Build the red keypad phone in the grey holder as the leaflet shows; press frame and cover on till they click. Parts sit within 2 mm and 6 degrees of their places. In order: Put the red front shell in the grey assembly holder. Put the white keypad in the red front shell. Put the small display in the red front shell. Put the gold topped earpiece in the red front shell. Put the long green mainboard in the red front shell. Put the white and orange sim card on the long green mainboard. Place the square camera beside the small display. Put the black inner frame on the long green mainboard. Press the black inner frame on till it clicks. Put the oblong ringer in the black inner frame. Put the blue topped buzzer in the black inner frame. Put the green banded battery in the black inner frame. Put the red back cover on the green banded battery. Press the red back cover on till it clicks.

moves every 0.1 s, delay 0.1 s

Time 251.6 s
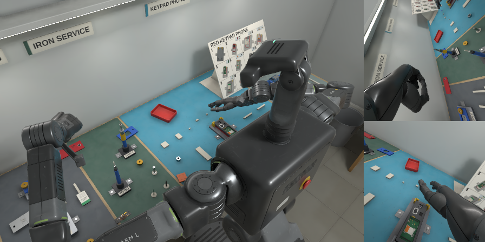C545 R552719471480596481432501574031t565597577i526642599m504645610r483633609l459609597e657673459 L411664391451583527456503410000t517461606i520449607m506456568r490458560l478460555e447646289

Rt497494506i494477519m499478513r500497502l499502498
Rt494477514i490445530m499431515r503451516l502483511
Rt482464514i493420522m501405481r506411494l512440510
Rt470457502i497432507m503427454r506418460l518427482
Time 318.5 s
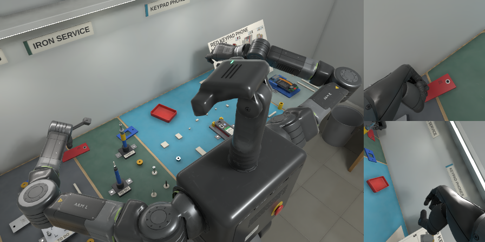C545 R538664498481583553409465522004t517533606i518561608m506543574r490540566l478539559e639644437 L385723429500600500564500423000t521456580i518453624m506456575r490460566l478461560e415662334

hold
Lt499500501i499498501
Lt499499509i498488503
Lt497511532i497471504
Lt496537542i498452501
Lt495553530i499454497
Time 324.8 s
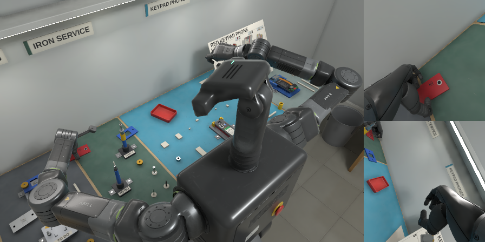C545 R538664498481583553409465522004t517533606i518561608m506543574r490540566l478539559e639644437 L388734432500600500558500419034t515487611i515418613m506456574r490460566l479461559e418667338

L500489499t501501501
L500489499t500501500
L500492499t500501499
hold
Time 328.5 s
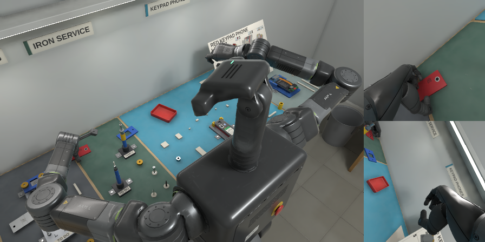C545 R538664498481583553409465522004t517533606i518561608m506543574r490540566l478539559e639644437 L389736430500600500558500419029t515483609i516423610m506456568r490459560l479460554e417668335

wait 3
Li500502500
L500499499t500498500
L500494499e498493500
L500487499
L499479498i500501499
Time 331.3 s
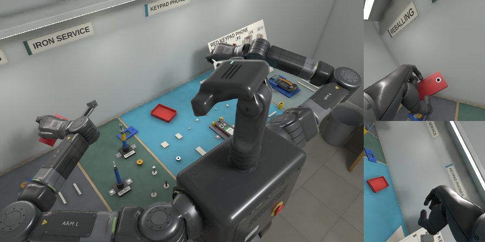C545 R538664498481583553409465522004t517533606i518561608m506543574r490540566l478539559e639644437 L388679415459581541587548493028t516483608i516424609m506455563r490457556l478458551e412657316

L499484493503497501500
L499492497
hold
hold
hold
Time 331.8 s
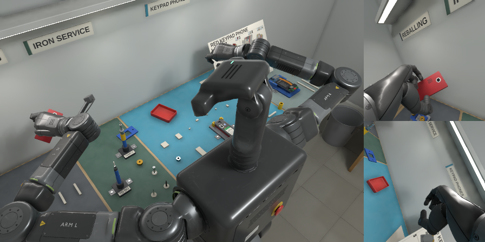C545 R538664498481583553409465522004t517533606i518561608m506543574r490540566l478539559e639644437 L388673412456579543587549499028t516483608i516424609m506455563r490457556l478458551e411655315

B499497500
B497492500
B495486500
B494480499
B492474499
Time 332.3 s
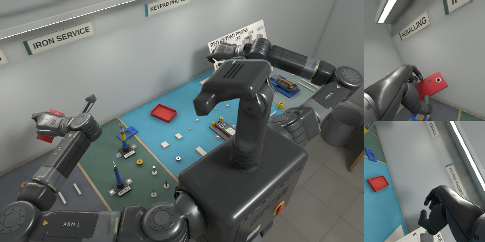C545 R540664498482583553409466522004t517533606i518561608m506543574r490540566l478539559e642644438 L390673413456579543587549499028t516483608i516424609m506455563r490457556l478458551e414655316

B489468499
B487463500
B486458499
B485454499
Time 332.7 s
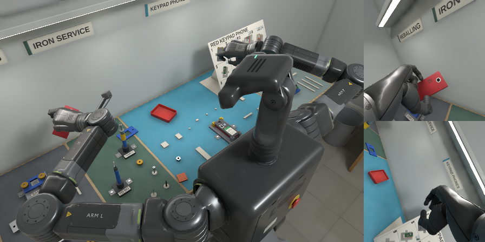C545 R553664503482583553409466522004t517533606i518561608m506543574r490540566l478539559e655644443 L402673419456579543587549499028t516483608i516424609m506455563r490457556l478458551e426655321

B483449499
B482445499
B481442499
B480438499
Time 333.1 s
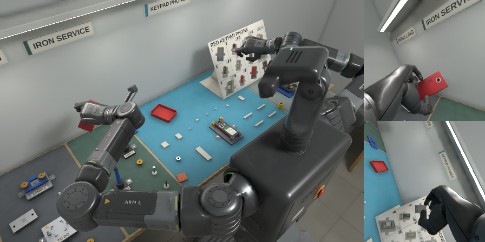C545 R574664512482583553409466522004t517533606i518561608m506543574r490540566l478539559e675644451 L423673427456579543587549499028t516483608i516424609m506455563r490457556l478458551e447655330

B479436499
B478433498
B477432498
B477430499
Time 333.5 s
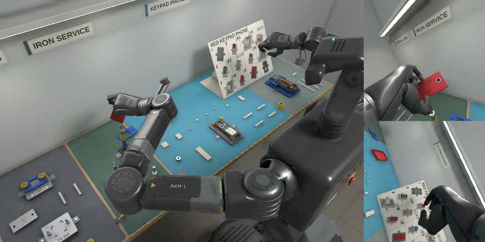C545 R600664522482583553409465523004t517533606i518561608m506543574r490540566l478539559e702644461 L450673438456579543587549498028t516483608i516424609m506455563r490457556l478458551e472655341

B477429499
B477430499
B477431498
B477430498
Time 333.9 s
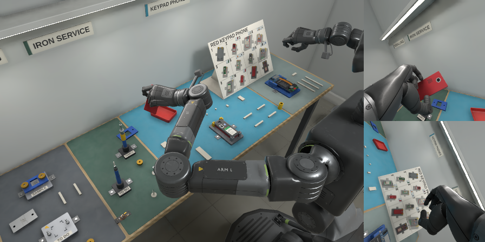C545 R630664534482583553409465523004t517533606i518561608m506543574r490540566l478539559e731644472 L479673451456579543587549498028t516483608i516424609m506455563r490457556l478458551e501655353

L500499499 B477433498
B478434499
B479436499
B480439499
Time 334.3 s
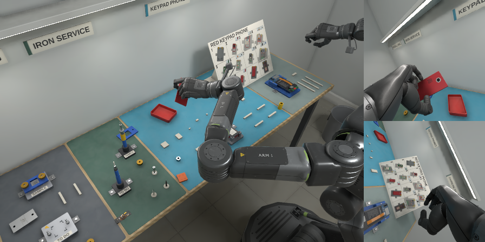C545 R659664544482583553409465524004t517533606i518561608m506543574r490540566l478539559e759644482 L507673462457579544587549497028t516483608i516424609m506455563r490457556l478458551e529655364

B480441499
B482446499
B484450499
B485455499
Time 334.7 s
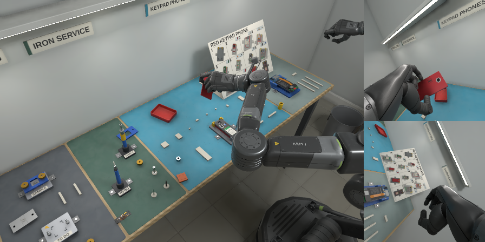C545 R684664554482583553409465524004t517533606i518561608m506543574r490540566l478539559e784644491 L532673472457579544587549497028t516483608i516424609m506455563r490457556l478458551e553655374

B486459499
B488464499
B490470499
B492475500
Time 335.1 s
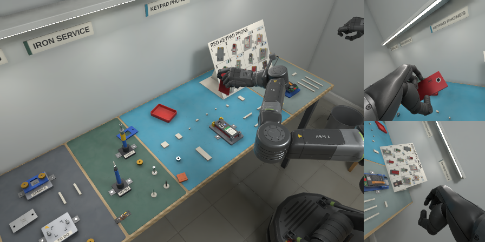C545 R701664560482583553409465524004t517533606i518561608m506543574r490540566l478539559e801644497 L549673479457579544587549497028t516483608i516424609m506455563r490457556l478458551e571655380

B494480500
B496486500
B497493499
hold
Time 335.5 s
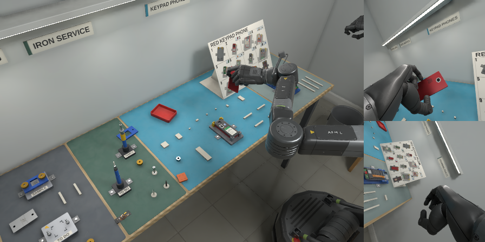C545 R710664564482583553409465524004t517533606i518561608m506543574r490540566l478539559e810644501 L558673482457579544587549497028t516483608i516424609m506455563r490457556l478458551e579655384

hold
hold
hold
hold
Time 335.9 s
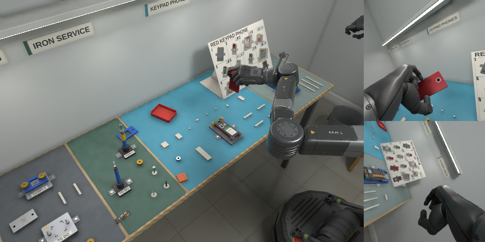C545 R710664563483583553409465524004t517533606i518561608m506543574r490540566l478539559e811644501 L558673482457579544587549497028t516483608i516424609m506455563r490457556l478458551e580655384

hold
hold
hold
L498511495500498498500
